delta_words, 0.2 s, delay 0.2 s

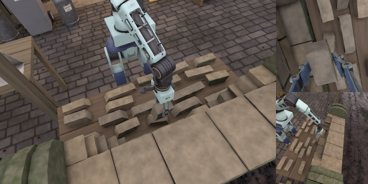R 48 702 393, 0 100 -1, -37 1 93, 59. Base. Camera 919, -8 81 58, 100 10 0

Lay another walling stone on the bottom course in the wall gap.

R right 90 up 10 near 9 cw 1 tipright 1 close 14 B500500500
